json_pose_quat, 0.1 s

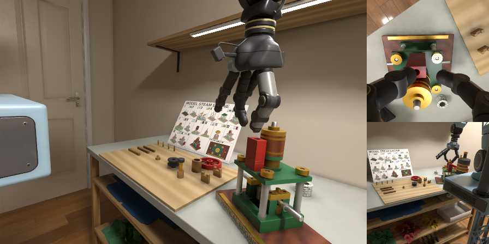R 536 -186 1049, 4 3 -100, 61 79 5, 28, tips 0 -29 174, 30 122 159, 0 22 175, -30 123 158. Camera 132 -349 1096, 73 66 -15, 68 -74 5
{"arm": {"position": [0.536, -0.186, 1.049], "rotation": [0.013, 0.320, 0.947, 0.021], "gripper": 0.028, "thumb": [0.000, -0.029, 0.174], "index": [0.030, 0.122, 0.159], "middle": [0.000, 0.022, 0.175], "ring": [-0.030, 0.123, 0.158]}}

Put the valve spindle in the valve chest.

{"arm": {"position": [0.542, -0.129, 1.049], "rotation": [0.011, 0.320, 0.947, 0.024], "gripper": 0.023, "thumb": [0.000, -0.028, 0.175], "index": [0.030, 0.123, 0.158], "middle": [0.000, 0.023, 0.176], "ring": [-0.030, 0.122, 0.159]}}
